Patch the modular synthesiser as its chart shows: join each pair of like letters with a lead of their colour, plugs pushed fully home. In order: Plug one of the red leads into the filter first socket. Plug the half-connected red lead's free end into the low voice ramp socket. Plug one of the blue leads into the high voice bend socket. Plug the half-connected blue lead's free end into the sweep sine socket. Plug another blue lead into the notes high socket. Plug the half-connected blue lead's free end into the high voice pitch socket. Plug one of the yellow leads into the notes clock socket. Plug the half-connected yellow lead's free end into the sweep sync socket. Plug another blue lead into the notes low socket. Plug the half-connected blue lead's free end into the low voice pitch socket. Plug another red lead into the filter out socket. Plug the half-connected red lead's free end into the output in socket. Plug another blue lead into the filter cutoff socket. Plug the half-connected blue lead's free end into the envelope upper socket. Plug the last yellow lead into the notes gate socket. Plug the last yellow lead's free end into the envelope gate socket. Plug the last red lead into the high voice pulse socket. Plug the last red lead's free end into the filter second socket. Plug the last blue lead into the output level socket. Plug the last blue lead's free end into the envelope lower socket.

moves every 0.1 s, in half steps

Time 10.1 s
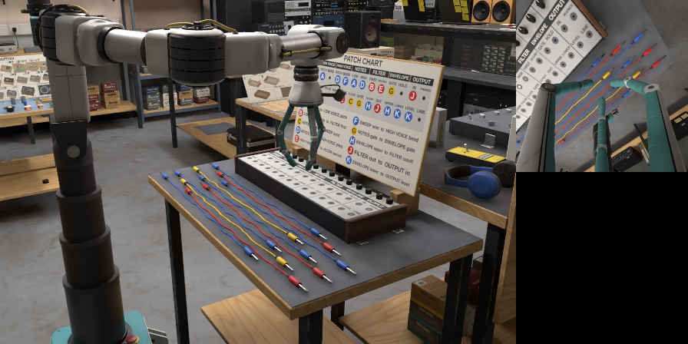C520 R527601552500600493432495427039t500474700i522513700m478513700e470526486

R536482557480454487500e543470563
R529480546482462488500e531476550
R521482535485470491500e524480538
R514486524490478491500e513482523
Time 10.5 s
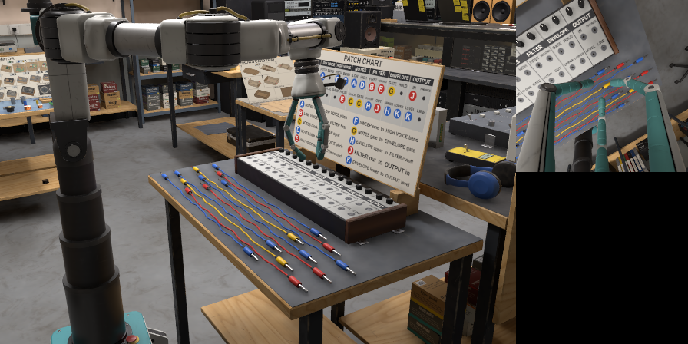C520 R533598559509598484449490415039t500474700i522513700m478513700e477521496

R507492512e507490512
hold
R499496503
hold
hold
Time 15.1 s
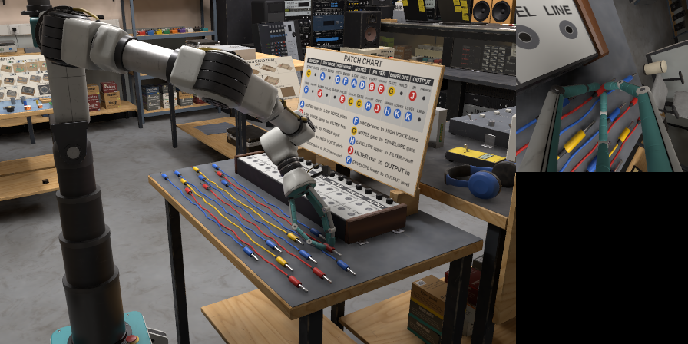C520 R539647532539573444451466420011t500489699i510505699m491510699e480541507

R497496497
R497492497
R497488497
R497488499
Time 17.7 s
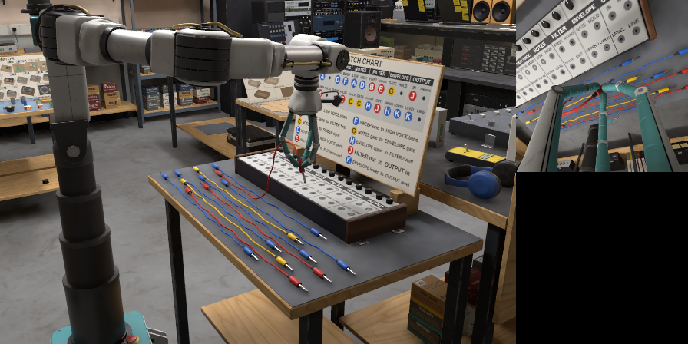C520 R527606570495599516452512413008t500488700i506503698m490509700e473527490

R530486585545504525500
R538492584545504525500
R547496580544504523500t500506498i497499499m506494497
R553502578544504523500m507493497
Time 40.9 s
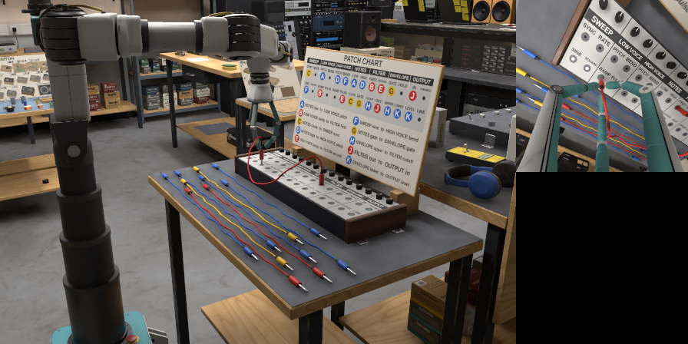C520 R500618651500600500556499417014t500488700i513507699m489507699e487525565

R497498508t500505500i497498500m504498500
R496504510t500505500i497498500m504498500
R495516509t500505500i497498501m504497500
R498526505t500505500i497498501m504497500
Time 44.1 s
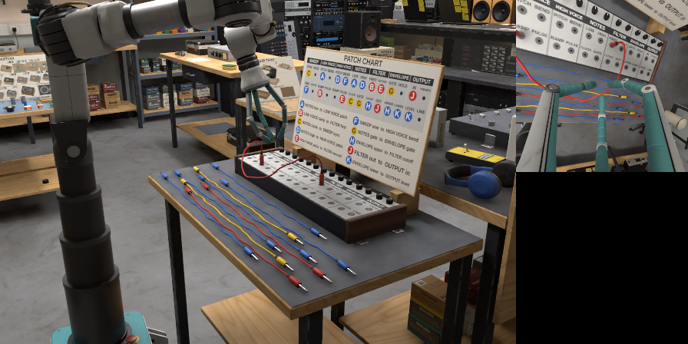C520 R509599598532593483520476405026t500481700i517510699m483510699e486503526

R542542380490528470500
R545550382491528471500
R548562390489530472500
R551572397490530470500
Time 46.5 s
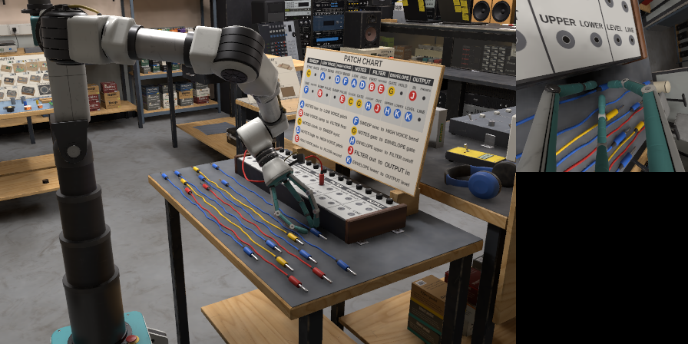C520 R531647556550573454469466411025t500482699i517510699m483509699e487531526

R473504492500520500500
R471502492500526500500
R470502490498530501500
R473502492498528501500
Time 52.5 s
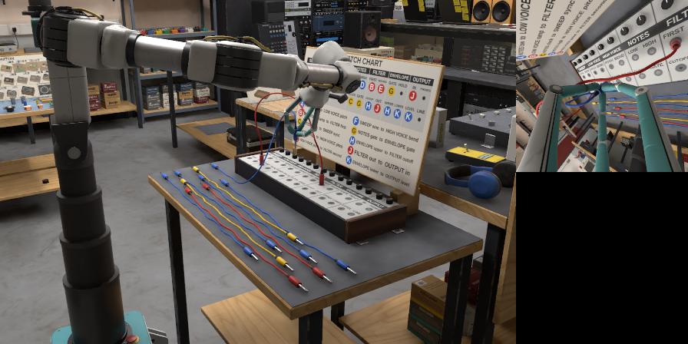C520 R528604628474580555446535424008t500488698i505503697m489508699e486536522

R507600519
R501582508t500504499i497499499m506495498
R498550501t500503500i499500500m505496499
R498524501
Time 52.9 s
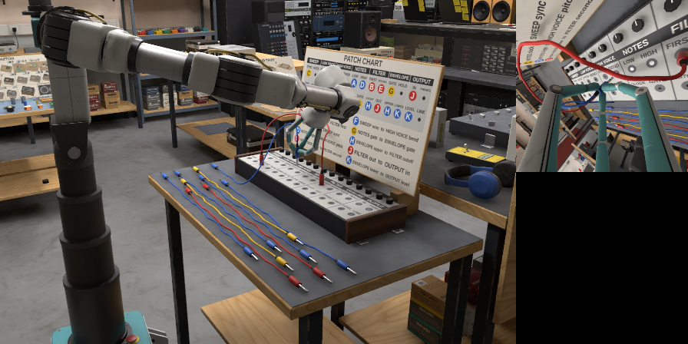C520 R529617630475579556445536424009t500488699i506503698m489508700e485544526

Rm505496498
R496500501
hold
hold
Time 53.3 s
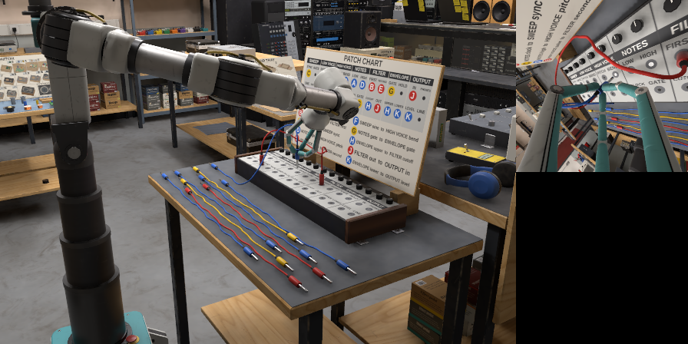C520 R529618630475579556445536424009t500487699i506503698m489508699e485545526

hold
R496498501
R499506503
R500514504
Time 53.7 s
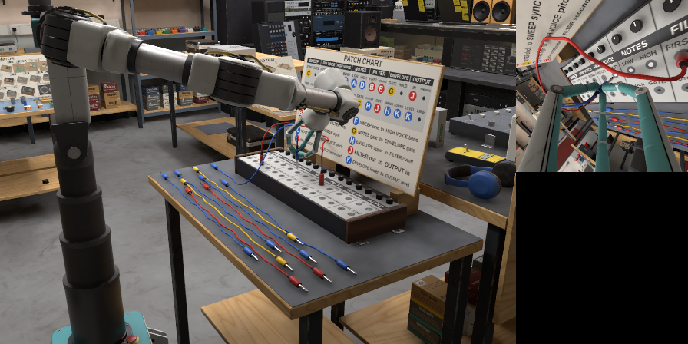C520 R529618630475579556445536424009t500487699i506503698m489508699e485545527

R500516504
R499514503
R498514501
R497512499
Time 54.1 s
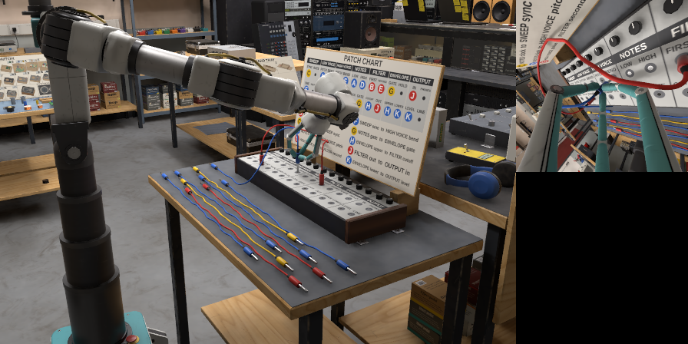C520 R530621630475579556445536424009t500487699i506503698m489508699e485546528

R496508501
hold
hold
hold
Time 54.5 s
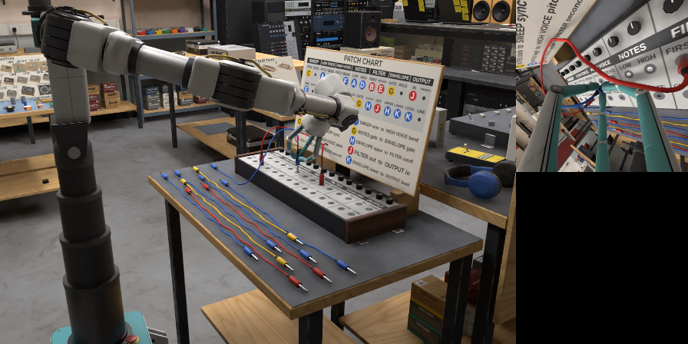C520 R530622630475579556445536424009t500487699i506503698m489508699e485547528

hold
R498502501
R498504501m503497499
R496504501t500501500i499500500m501499500
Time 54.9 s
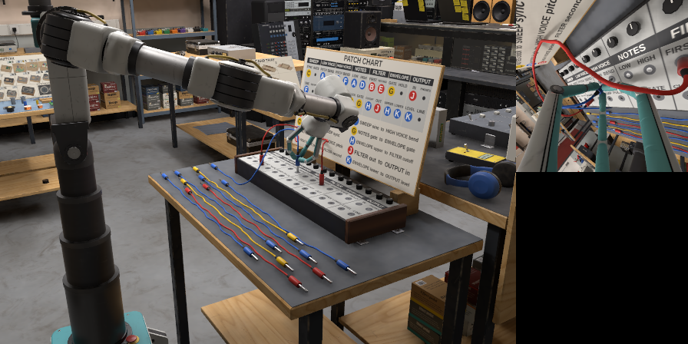C520 R530623630475579556445536424009t500488699i506503698m489508699e485547528

R496502501t500499500i501500500m499500500
Rt500498500i501501500m499501500
Rt500498500i502501500m499501500
Rt500497500i503502500m498501500
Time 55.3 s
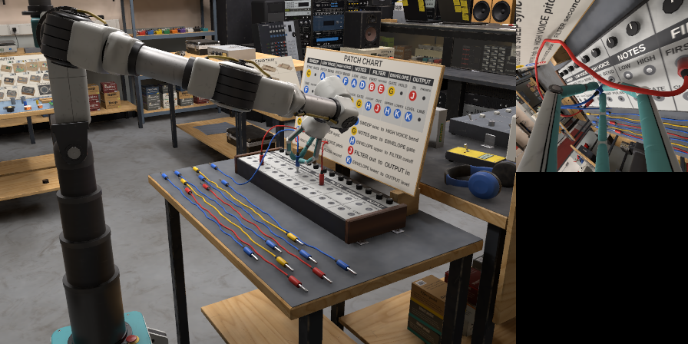C520 R530624630475579556445536424013t500485699i507504698m488509700e485548528

Rt500495500i507504501m495502500
Rt500494500i510506501m494502500
hold
Ri505503501
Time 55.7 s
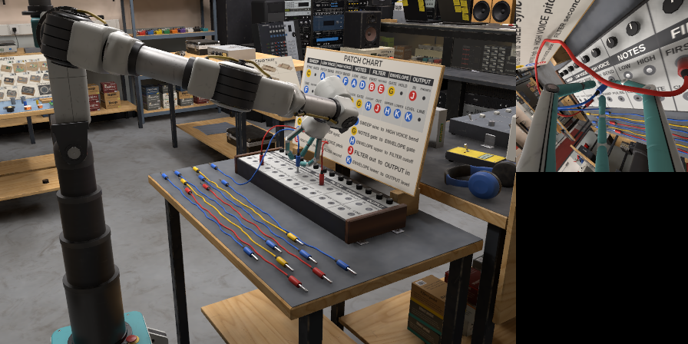C520 R530624630475579556445536424029t500479700i517510699m482511700e485548528

Rt500499500
R496496501497500497500
R494494502491500495500i501501500
R494492507482500492500
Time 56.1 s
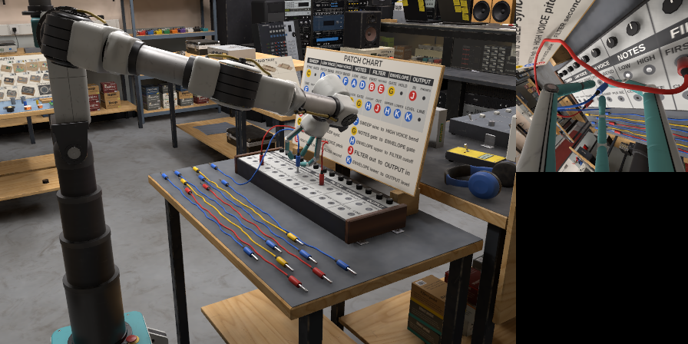C520 R530623630476581554446535423031t500478700i519511700m481511700e485547528

R492492507474498489500
R490490513468498485500
R490488513464500485500
R490484513461500483500
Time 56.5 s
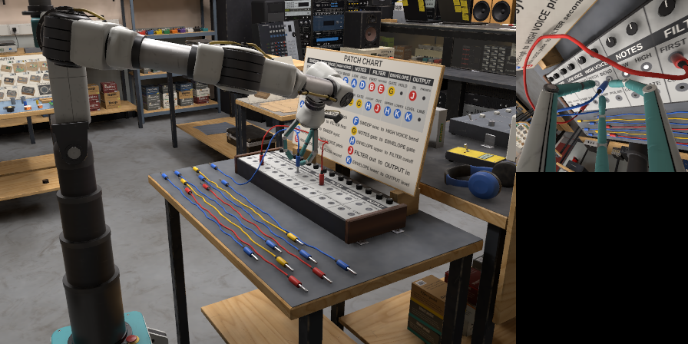C520 R529623631483591538448524418031t500478700i519511700m481511700e487540533

R490482513460500482500
R490480513460500482500
R490480513460500482500
R491480510464500485500
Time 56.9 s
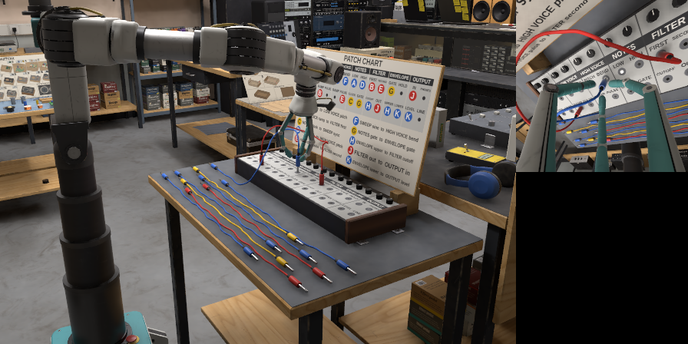C520 R528621632492598517450511414031t500478700i519511700m481511700e489530543

R491482510468500485500t500503500i498498500m502498500
R492484507473500487500t500504499i496497499m505497498
R494488507478500489500t500507498i491495497m510494497
Rt500501500i499500500m502499500
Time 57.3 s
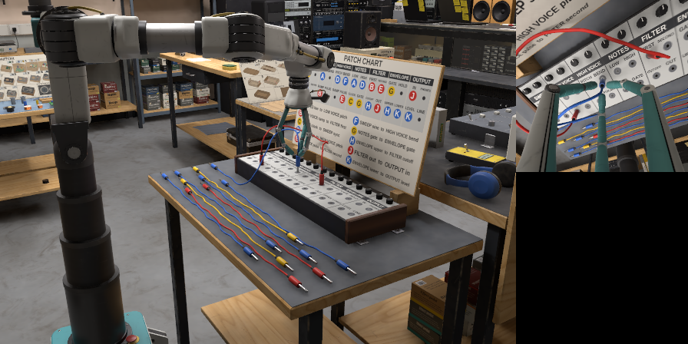C520 R528619632499600502451501413017t500484698i513507698m488507698e489524553

R496496501492500497500t500498501m497502501
R496496501
R496496501
hold
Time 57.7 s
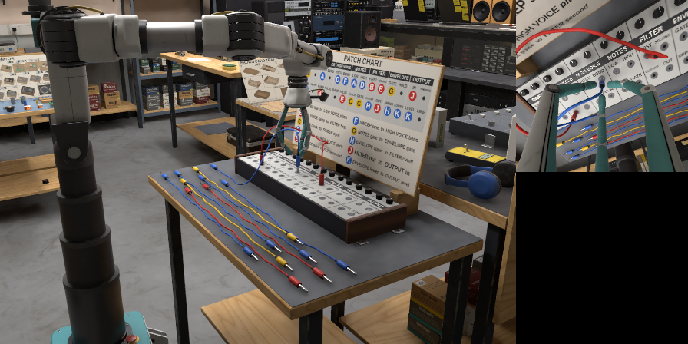C520 R528619632500600500451500413025t500481699i516509699m484510699e489524555

hold
R500498500t500505500i496498500m504498500
R503496501
Rt500505500i496498500m504498500
Rt500505500i496498500m504498500
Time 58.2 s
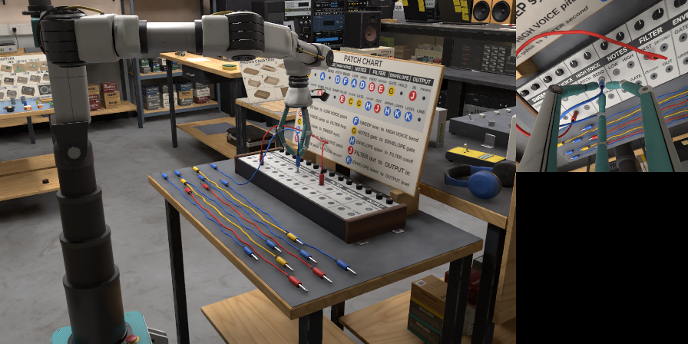C520 R529618632500600500451500413016t500486699i512507699m487508699e489524555

R496498500t500505500i496498500m503498500
R492500501t500505500i496498500m503497500
R492510501t500505500i496498500m503497500
R494520500t500505500i496497500m504498500
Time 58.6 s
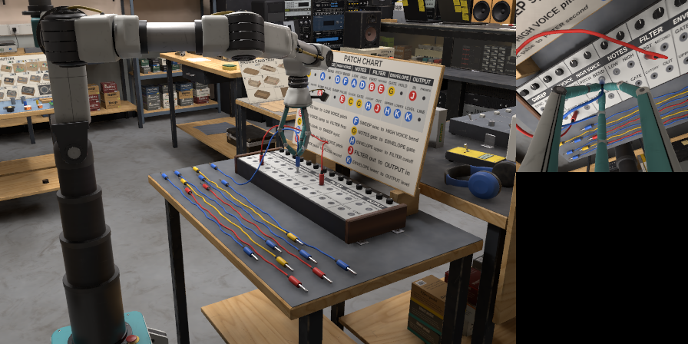C520 R528619632500600500451500413006t500492700i508505699m491505699e489524555

R496530500t500499500i501500500m504498500
R498536501t500503499i496497499m504498499
R498542501t500507497i490495496m509495496
R498542501m508496496
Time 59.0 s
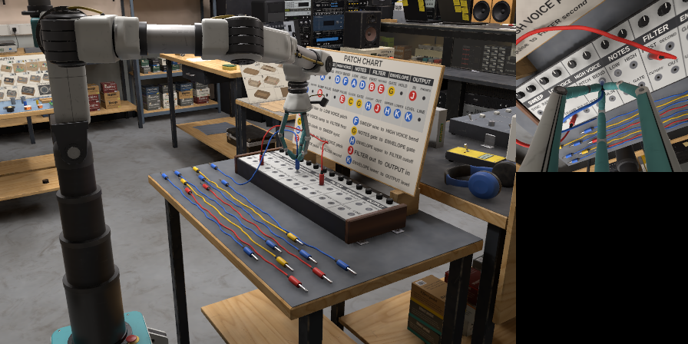C520 R528623632500600500451500413004t500493699i508504699m492504699e489526556

R495536498
hold
Ri491496497
hold
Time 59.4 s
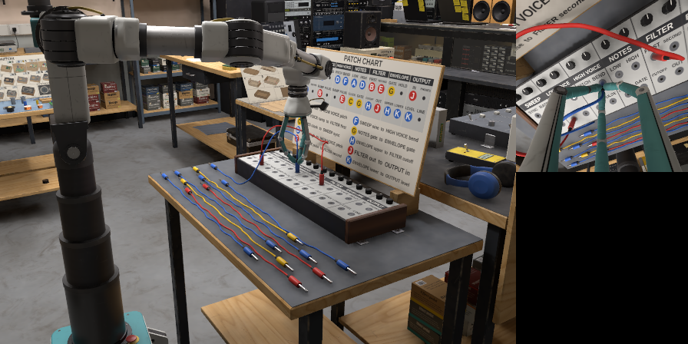C520 R528626632500600500451500413004t500493699i508504699m492504698e488528556

hold
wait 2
R495510498t500503499i495498499m504498499
R495504498t500501500i499500500m501500500
R495500498t500499500i501500500m499500500
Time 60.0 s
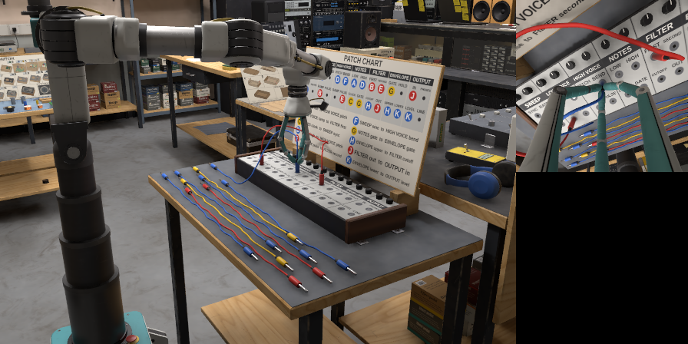C520 R528626632500600500451500413005t500493699i509505699m492504699e488528556

R495492498t500499500i501501500m499501500
R495474498t500498500i502502500m498501500
R496452500t500498500i502502500m498502500
R494420502t500491500i507504500m493504500
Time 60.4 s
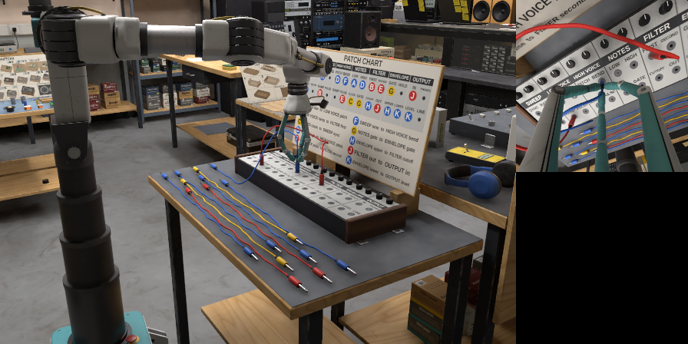C520 R528623632500600500451500413010t500490699i511506699m490505699e489526555

R487396505t500491500i505503500
R466384512504496500500
R441386520508492499500m498501501e498430464
R410404528516484498500i501500500e499442449
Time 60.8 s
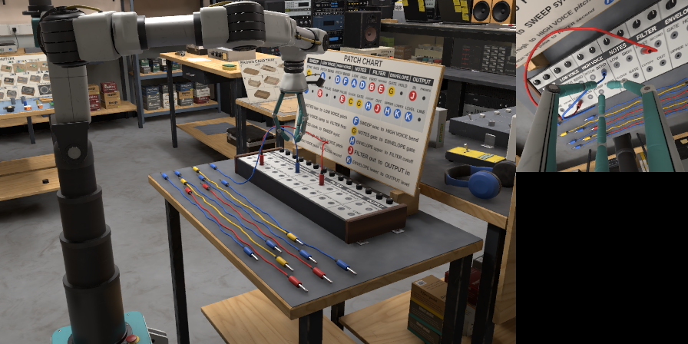C520 R524605633500600502452502412024t500481699i516509699m484509699e489516551

R387430535525478497500
R372458541529472497500
R367476545531470496500
R367492549533470497500
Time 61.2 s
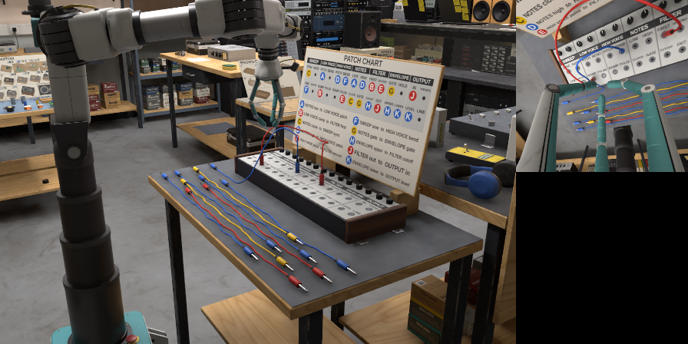C520 R505596641502599517465517408025t500481699i516509699m483509700e489511542

R367506556533470497500
R374518562533470497500
R380528570533468497500
R388540575533470497500e503546514
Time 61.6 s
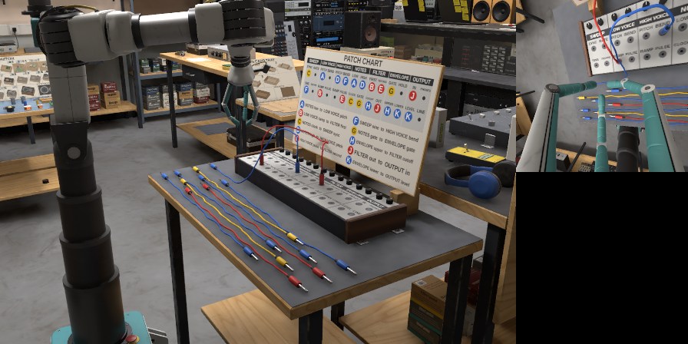C520 R484598652500594535482535408025t500481699i516509699m483509700e489516539

R397550582535470495500
R409566584535470495500
R420578586535470495500
R435596580535468497500
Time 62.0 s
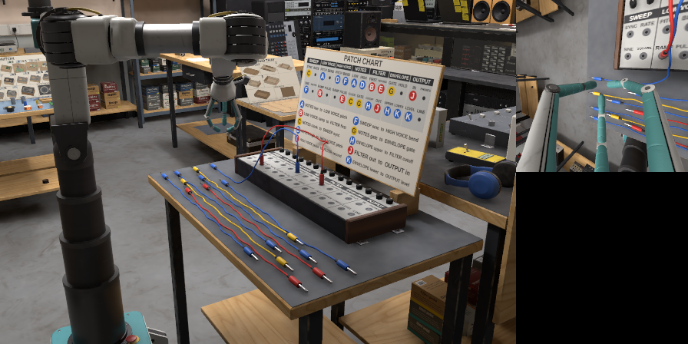C520 R468608667495585552499552415025t500481699i516509699m483509700e489526545

R449608570533470495500
R464620555528474495500
R475622540522482495500e476610510
R484610526516490498500e476590510
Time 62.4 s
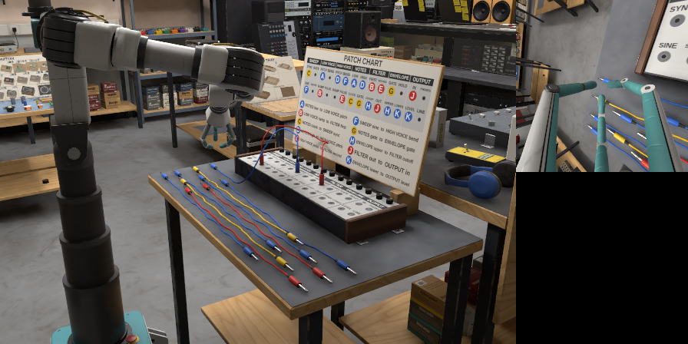C520 R461627678487576564513565425025t500481699i516509699m483509700e487545549

R489590515
R494558507504498499500
hold
hold
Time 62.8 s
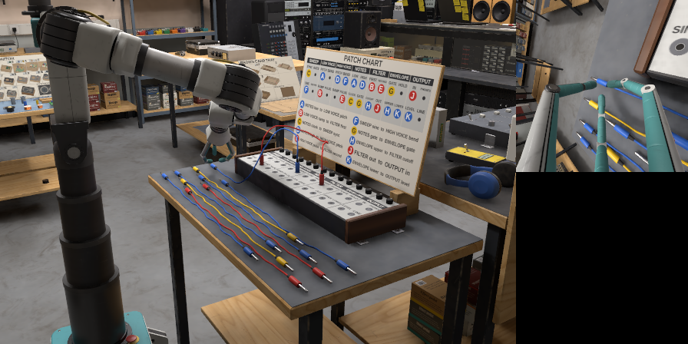C520 R460638680486573566515568428025t500481699i516509699m483509700e484553550

hold
hold
R495508509500504500500
R493520516500508500500
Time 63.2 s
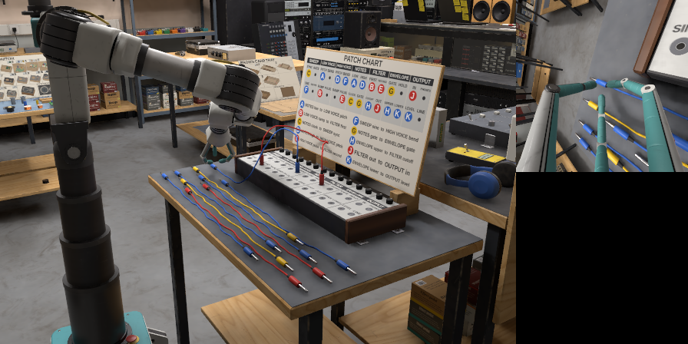C520 R460639681486573567515568428025t500481699i516509699m483509700e484553551

R493530520500510500500
R495534519500510500500
R495534515
R493532509
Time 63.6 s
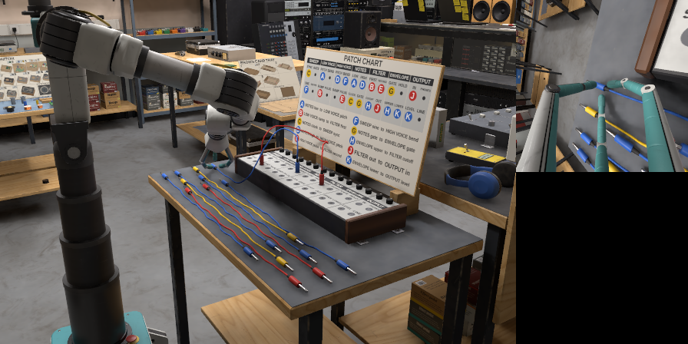C520 R459645684489573567511568428025t500481699i516509699m483509700e483556554

R488522498500496500500
R482512492499488498500
R478504487499480498500m500501500
R476502484500474500500i500502501m499502500
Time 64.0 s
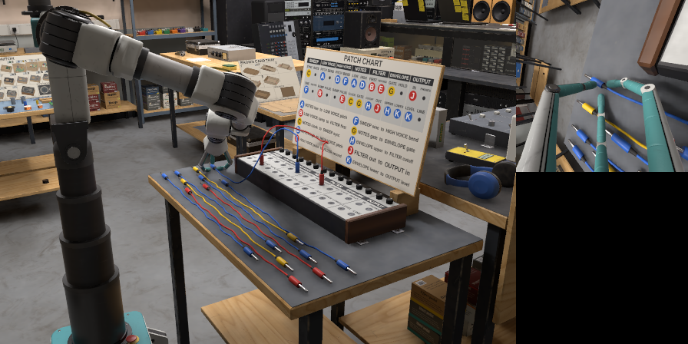C520 R457647682485573566517568428023t500481699i517507699m485507699e482558554

R476500484500470500500m499503501
R479500485500472500500i499503501m498504501
R489500494500480500500i499504501
R497502503i499504501
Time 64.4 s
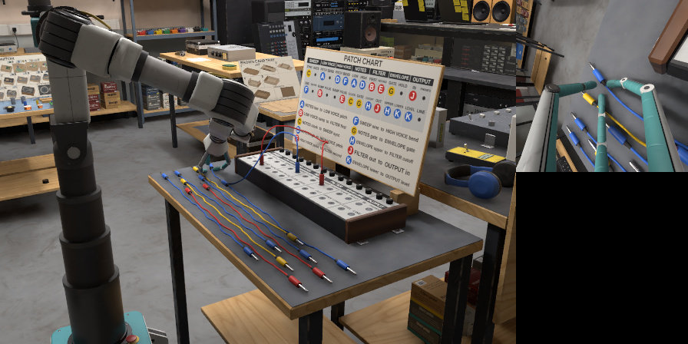C520 R454647680477573564526568431023t500481699i517508699m485508699e481562552

R500502506m497504501
R500502506i499504500
hold
Ri501504501
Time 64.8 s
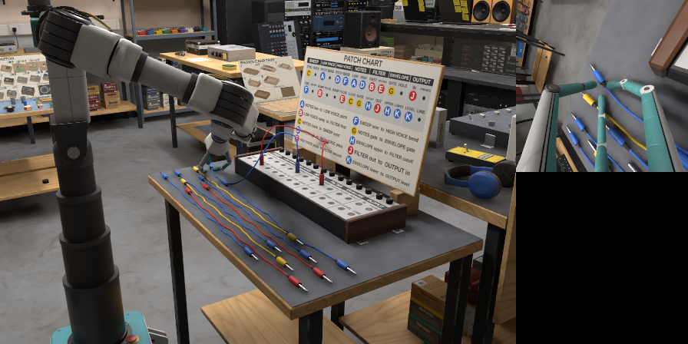C520 R454647681475573563527568432024t500481699i514509699m483509699e480563552

Ri502504501
hold
R496504506500504500500i503504501m499504501
R496506512500512500500i504504502m499504502
R495506519500518500500
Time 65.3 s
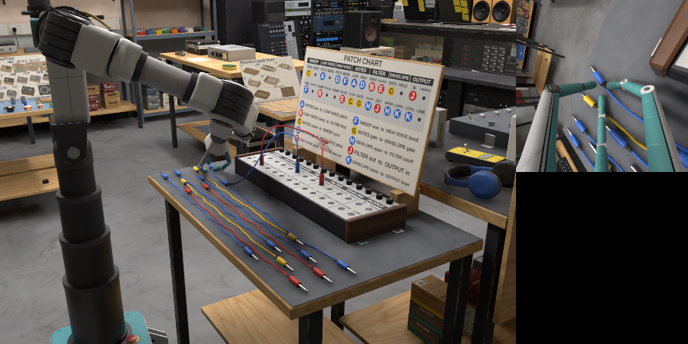C520 R454647682477573564524568431024t500481699i514509699m483509699e480563553

R495508524500522500500i505504502e509472533
R493510526500524500500e509466539
R494510528497524499500i505504502e506468543
R495510524497520499500t500504500i498499501m505500500e501480534
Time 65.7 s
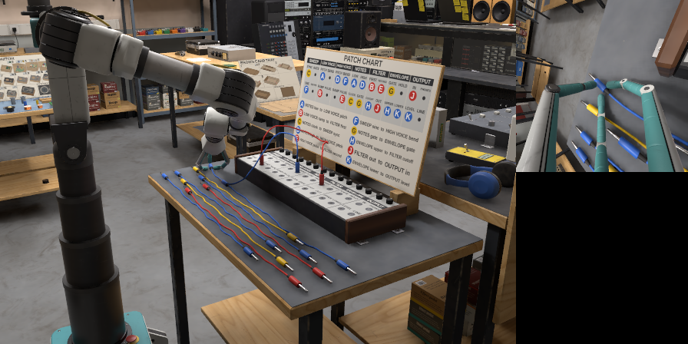C520 R455647686486573567515568429023t500481699i515508699m484507699e482557558

Ri497499501m505499500e500490522
Rt500504500m504499500
Rt500504500i500502501m500502501
Rt500504500
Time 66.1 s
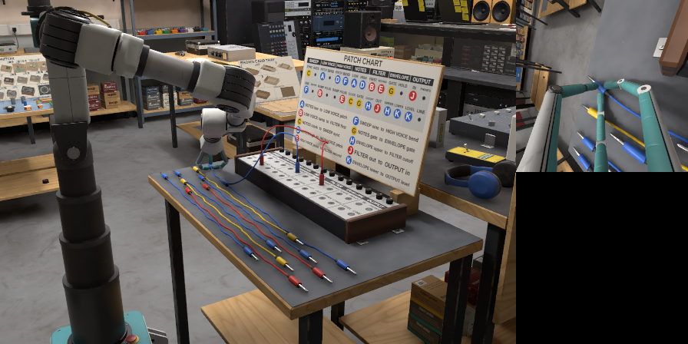C520 R455648687489573567512568428014t500486699i512504699m488504699e482556561

Rt500501500i498502500m502502500
Rt500503499i495499499m506500499
hold
hold
Ri495500499m505500499
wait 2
R496500501t500505498i492498498m508499498
R496496501m509498498
R496492501i491498497
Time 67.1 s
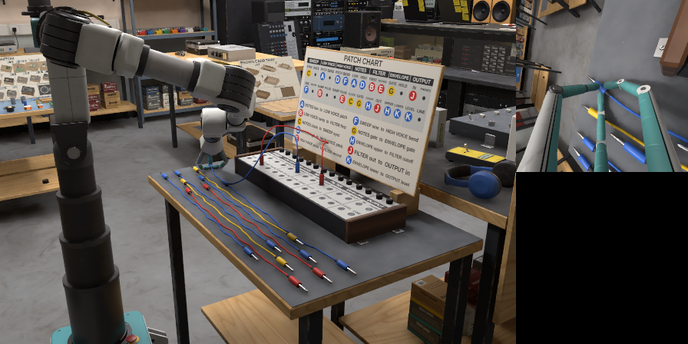C520 R455648687489573567513568428011t500488698i511504699m489504699e482555561

R497484499m509498497
R499466492m509497497
R500446485497500499500t500501500i490497497
R502426478489496494500
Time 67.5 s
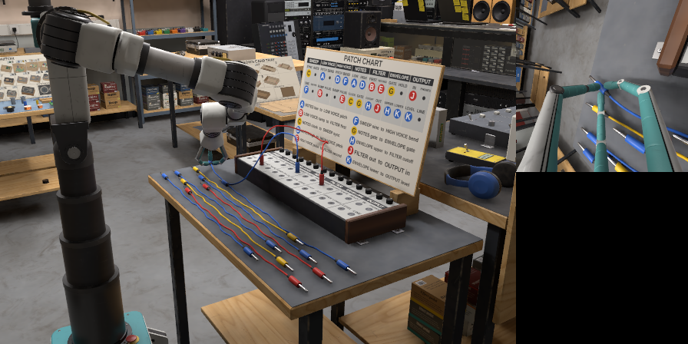C520 R455642686489574566513567427010t500489698i511504699m489504699e483553560

R503412475478492487500m510498497
R501410476469486482500i491498497e519396525
R500412478464484480500e512388540
R500414478461484479500
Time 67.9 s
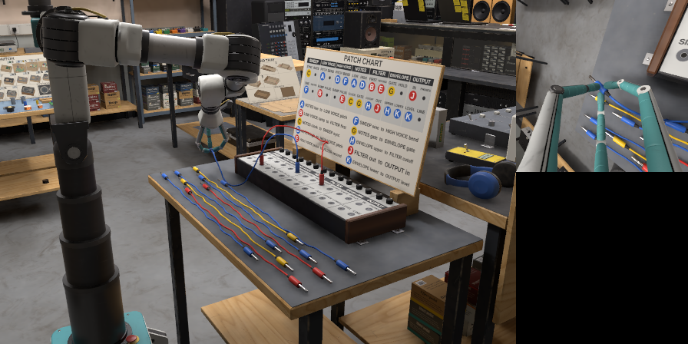C520 R456628681492585553524553419010t500489698i511504699m489504699e486537563

R500416478459484478500
R503416480459484478500m510499497
R503416481459484478500
R504416483459484478500
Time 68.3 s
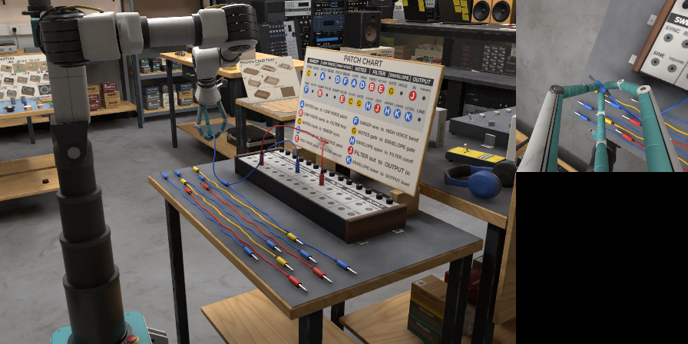C520 R458615676500595531537529412010t500489698i511504699m489504699e485520572

R506416483459482478500i490499497
R508418484459482478500
R513420484459484478500
R522424489459484478500i491498497
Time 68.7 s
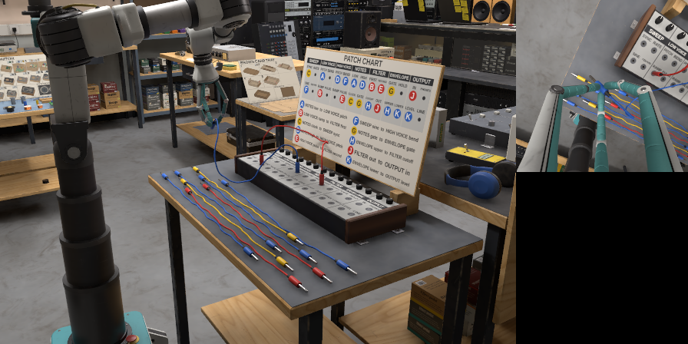C520 R460604672509599512547506412010t500490698i511505699m489505699e480507582

R532428494459484478500
R544440502461484477500
R556454505461484477500
R565474512461484477500m510499496
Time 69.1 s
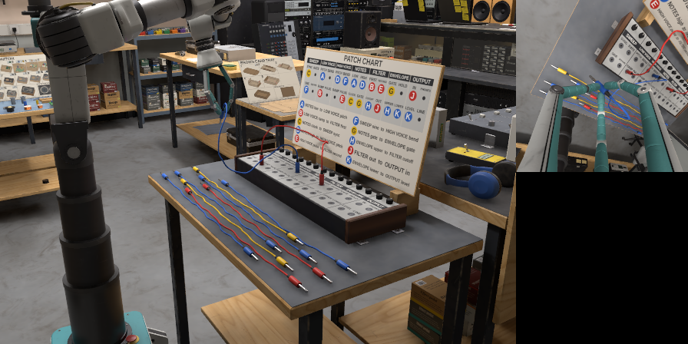C520 R469593670523597488555477420010t500490698i511505699m489505699e472499593

R571488515460484475500i490498497
R570508517460482475500t500501500m511500496
R565526517460482475500t500499500
R556548516461484477500i490499497
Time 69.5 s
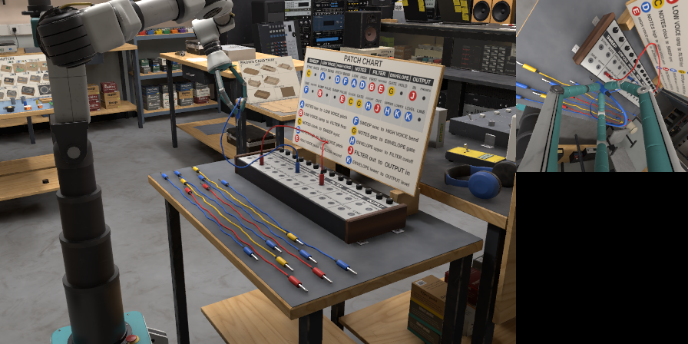C520 R482594671537588469558452434011t500489698i511505699m489505699e463502607

R543568515463484478500t500499500e444598574
R528588510474488483500t500501500
R516604507485492489500t500503499i492496497m508497498e481636527
R507600501493496492500e490626508
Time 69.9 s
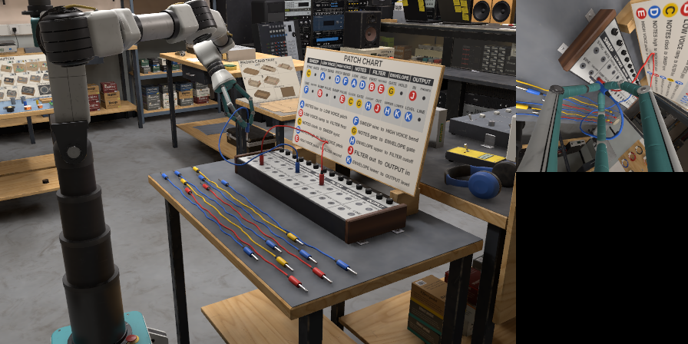C520 R488609673546579459557439445010t500490698i511505699m489505699e455519617

R501586497e496610500
R500554496i492498497m509498497
hold
hold
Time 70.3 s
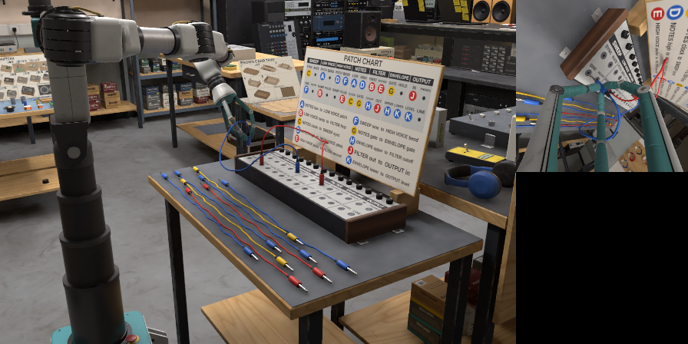C520 R488618672547578458556437446010t500490698i511505699m489504699e455533617

Rm509499497
Ri491498497
hold
hold
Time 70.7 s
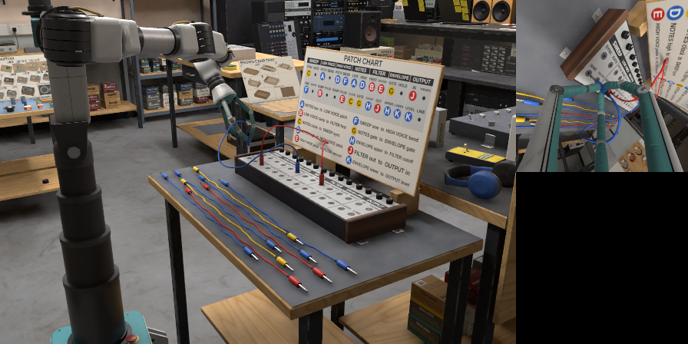C520 R488618672547578459556437446010t500490698i511505699m489504699e455533617

Rm510499497
hold
hold
R500508496
